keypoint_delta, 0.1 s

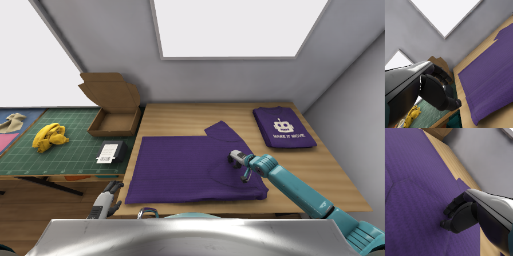R 220 671 276, 0 100 0, -43 0 90, 16, tips 15 31 124, 21 62 126, 4 62 125. L -296 577 108, 0 87 50, 1 50 -87, 52, tips 15 -14 124, 21 -80 125, 4 -80 125. Base. Head 0 52. Camera 690, 0 79 62, 100 0 0

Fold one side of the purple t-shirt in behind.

R499500503t500500500i500500500m500501501 L500500500500502496500498504t500500500i500500500m500500500 B500500500
